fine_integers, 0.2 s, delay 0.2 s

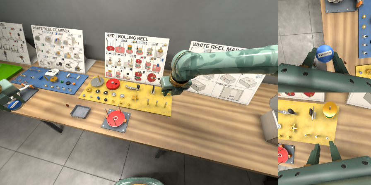R 490 -142 159, 26 3 -97, 12 -99 0, 28. L 429 559 151, 14 22 -97, 86 -51 1, 47. Base. Head 0 50. Camera 152 -1 566, 64 0 -76, 0 -100 0
48990,-14206,15854,-30975,-1882,-4081,2771,42873,55914,15069,-26095,-14787,-3465,4666,0,0,0,12,8710

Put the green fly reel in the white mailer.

49025,-14108,15840,-30989,-1884,-4073,2771,42914,56017,14977,-26104,-14792,-3446,3672,-702,-6704,325,43,8704
